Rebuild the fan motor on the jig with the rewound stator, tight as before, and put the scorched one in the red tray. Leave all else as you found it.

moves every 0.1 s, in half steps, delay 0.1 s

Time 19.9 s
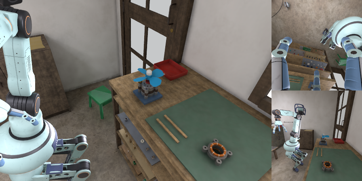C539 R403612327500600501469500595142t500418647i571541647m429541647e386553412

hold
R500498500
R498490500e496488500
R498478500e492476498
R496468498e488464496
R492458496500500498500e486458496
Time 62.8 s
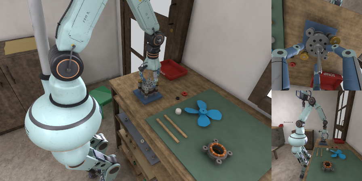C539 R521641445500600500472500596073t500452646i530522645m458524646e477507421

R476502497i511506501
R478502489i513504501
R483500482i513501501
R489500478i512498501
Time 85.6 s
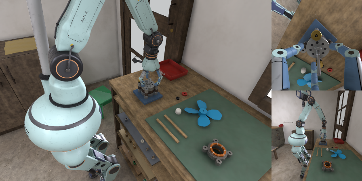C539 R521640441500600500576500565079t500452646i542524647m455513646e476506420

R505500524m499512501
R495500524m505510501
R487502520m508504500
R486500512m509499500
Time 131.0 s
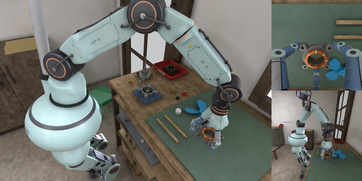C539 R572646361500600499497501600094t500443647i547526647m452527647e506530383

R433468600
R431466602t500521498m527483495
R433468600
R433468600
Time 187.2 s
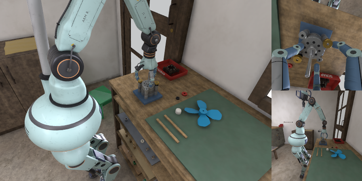C539 R517641446499600500472500596078t500452647i540523647m459524646e475506422

R473500471i500501500
R489500458i504501500
R509500468
R522500487
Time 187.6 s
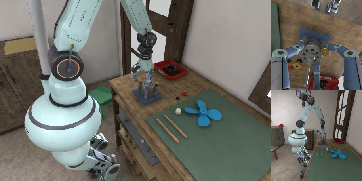C539 R513641440500600500473500596078t500452647i539524647m459524646e473504419

R520500507
R513500520i500499500
R513500526i496500500
R519500527i494501500
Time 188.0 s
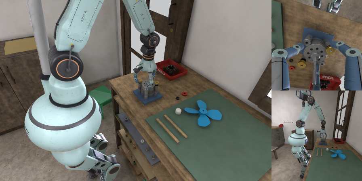C539 R517641442499600500472500596084t500452647i550521646m459524646e475506420

R513500528i489503500
R501500526i484501500
R484500510i484498500
R468500489i494498500
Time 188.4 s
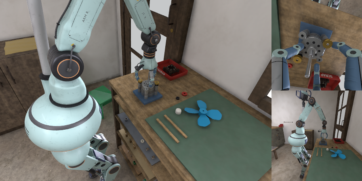C539 R517642446499600500472500596078t500452647i539525646m459524646e475506422

R471498471i501499500
R487500458i504500500
R509500468
R524500487
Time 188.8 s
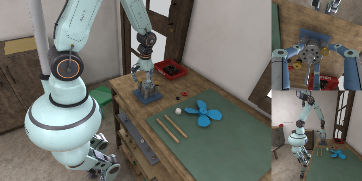C539 R513641440500600500473500596078t500452647i540524647m459524646e473504419

R522500507
R513500520
R511500526
R517500528i494501500
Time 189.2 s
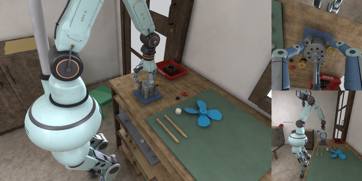C539 R516641441499600500472500596082t500452647i548520646m459524646e475506420

R515500530i491502500
R503500530i486502500
R497500520i483501500
Ri489501500
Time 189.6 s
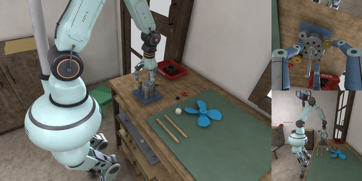C539 R517641447500600500472500596079t500452647i541523646m459524646e476507423

Ri499501500
Ri503500501
Ri504500500
R502500500500518500500
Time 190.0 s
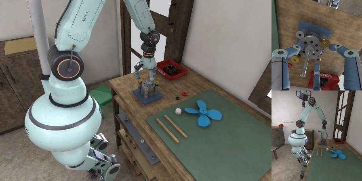C539 R517641447500600500473500596078t500452647i540524647m459524646e475507423

R504498500500540500500
R506498498500558500500
R508498498500568500500
R506498498500570500500
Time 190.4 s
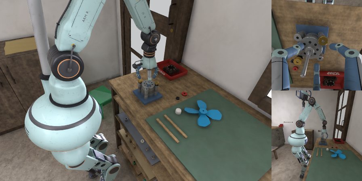C539 R518641447500600500505500600079t500452647i541524646m459524646e476507422

R506496496500572500500
R506496496500566500500
R506498498500558500500
R504500500500540500500
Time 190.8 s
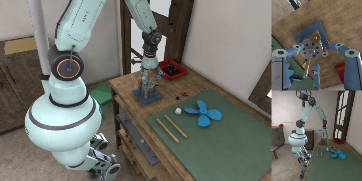C539 R519640446500600500553500585079t500452647i541524646m459524646e476507422

R502500500
hold
hold
hold
R500500490
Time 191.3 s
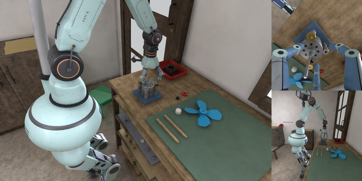C539 R520640446500600500563500578079t500452647i541524646m459524646e476507422

R499500482
R503500482
R510500484500502500500
R509500480
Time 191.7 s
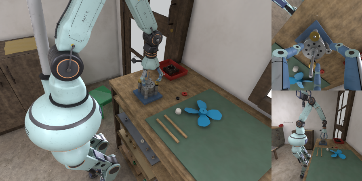C539 R520640443500600500563500578079t500452647i541524646m462527646e476506420

R503500476m495497501
R495500476m493493501
R487502480m496491501
R480502485m500491500
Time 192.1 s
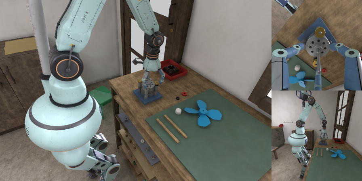C539 R521640439500600500563500578084t500452647i541524646m453529647e476506419

R476500493m503490500
R472500501m507491499
R474500509m509493499
R481500519m508495499
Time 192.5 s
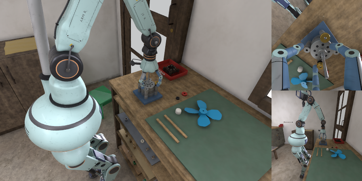C539 R517640438500600500563500577081t500452647i541524646m453519647e474504418

R491502528m507500500
R505502528m505504500
R519502523m503507501
R526502513m500509501
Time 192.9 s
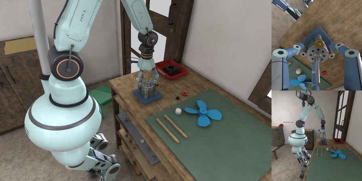C539 R516640443500600500564500577073t500452647i541524646m465513645e474505421

R528502501m496511502
R526502491m491511502
R522502485m486508502
R513504480m485507501
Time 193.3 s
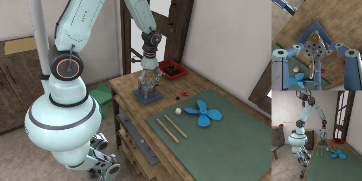C539 R521640443500600500563500578076t500452647i541524646m466527646e476506421

R505502476m487504500
R495500476m490500500
R487500480m495497500
R484500486m499495500
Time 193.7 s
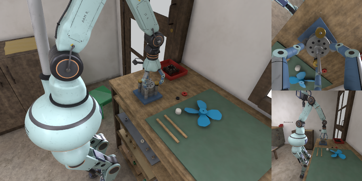C539 R521641439500600500563500578086t500452647i541524646m453532647e476506419

R480500495m502492500
R476500501m505492500
R474500509m508492500
R481500521m512494500
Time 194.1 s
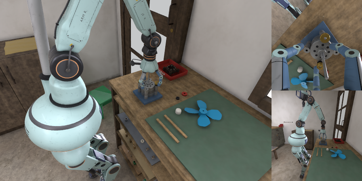C539 R517641438500600500564500577087t500452647i541524646m447526646e474504418

R491500528m513494500
R505502530m512498500
R519502525m509502500
R526502515m505507501
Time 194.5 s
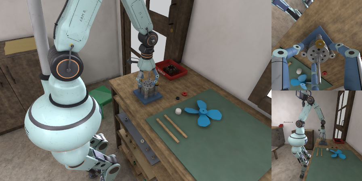C539 R515640443500600500564500577075t500452647i541524646m460512645e474505420

R530502505m500511502
R526504495m493513502
R524504487m488516503
R515504482m482514503
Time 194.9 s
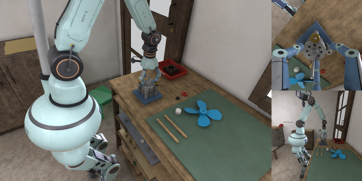C539 R520640443500600500563500577068t500452647i541524646m475519644e476506420

R507504478m478510503
R499504478m480504501
R489502480m486498500
R484500484m493496499
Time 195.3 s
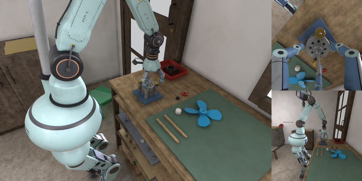C539 R520641439500600500563500578087t500452647i541524646m451533647e476506419

R480500493m500496500
R478500501m503494500
R478500509m507493500
R481500519m512492500
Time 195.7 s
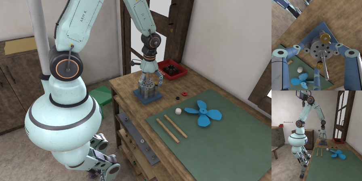C539 R517641438500600500564500577090t500452647i541524646m444530646e474505418

R489500528m516493500
R503500532m520497500
R517500528m519502500
R525500519m515508501
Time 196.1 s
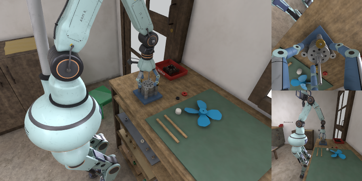C539 R516641443500600500564500576075t500452647i541524646m461513645e474505420

R528502507m506511501
R526504493m498510502
R522504487m493509502
R513504482m488508503
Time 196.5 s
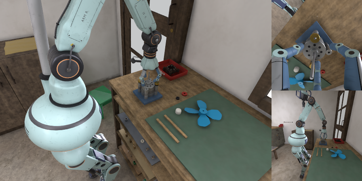C539 R521641443500600500563500577072t500452647i541524646m473524645e476506421

R507502478m486507502
R497502478m486502501
R489500480m487497501
R484500484m491493501
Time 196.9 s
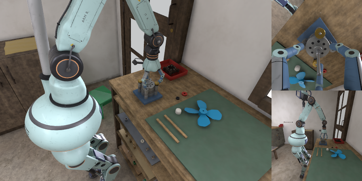C539 R521641439500600500563500578084t500452647i541524646m460538646e476506419

R480500489m496489501
Rm502487500
Rm507486500
R496500500m510486499
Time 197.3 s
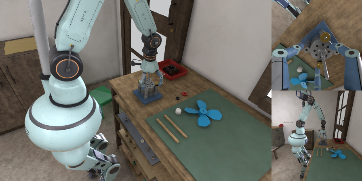C539 R518641437500600500563500577087t500452647i541524646m448528646e475505418

Rm511489499
R498500502m510493499
R490500504m506495500
R482502511m505500500
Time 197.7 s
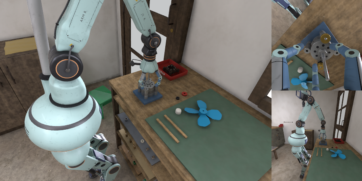C539 R517641438500600500563500577077t500452647i541524646m459516646e475505418

R483502521m502504501
R493500526m499507501
R507500526m497506501
R519500523m496507501
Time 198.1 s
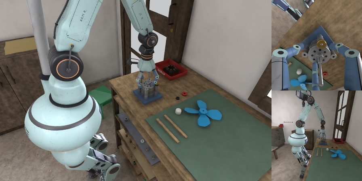C539 R515641442500600500564500577075t500452647i541524646m462515646e474505420

R526502513m494509501
R530502503m491511501
R528504491m488514501
R524504483m484511501
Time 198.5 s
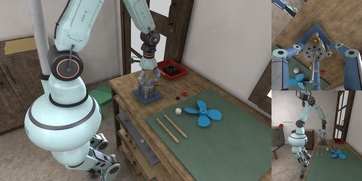C539 R519641444500600500563500577073t500452647i541524646m469522645e476506421

R515502480m484508501
R505502478m488502500
R495500480m495500500
R489500482m504494500
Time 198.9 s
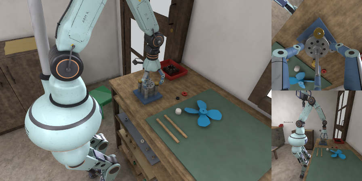C539 R521641440500600500563500577086t500452647i541524646m451531647e477506419

R486500488m507493500
R480500493m508492500
R474500501m510492500
R474500509m513493500
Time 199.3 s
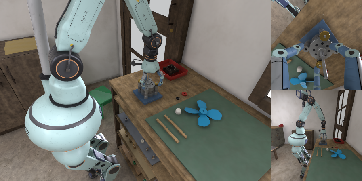C539 R518641438500600500564500577086t500452647i541524646m449526647e475505418

R481500521m515495499
R491500530m512498499
R505502530m507501500
R519502523m503504501
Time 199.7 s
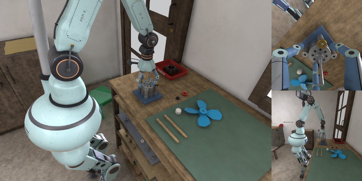C539 R515641442500600500564500577074t500452647i541524646m464517645e474505420

R524502511m499507501
R526502501m496509501
R524502493m492509501
R522502487m488507501
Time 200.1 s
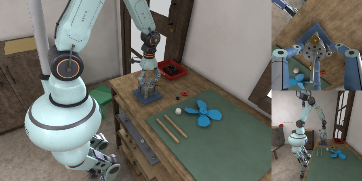C539 R520641444500600500563500577073t500452647i541524646m470524645e476506421

R513502480m487506501
R505502478m488504501
R497500478m489500501
R489500480m492496501
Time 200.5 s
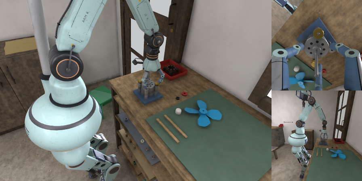C539 R521641440500600500563500578084t500452647i541524646m456534647e477506419

R482500487m497494500
R480500491m501492500
R486502494m504489500
Rm508489500
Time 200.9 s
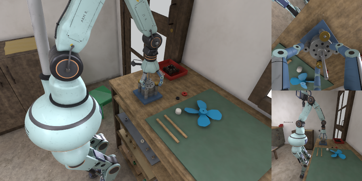C539 R518641437500600500563500577087t500452647i541524646m448528647e476505418

Rm510491500
Rm509495499
Rm507496499
R508500492
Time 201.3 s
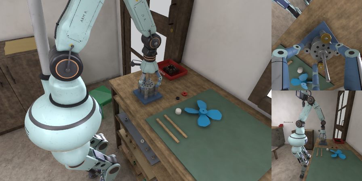C539 R518642437500600500563500577079t500452647i541524646m457519646e476505418

R520498485m503500500
R530498499m501505501
R535500519m499506501
R523502535
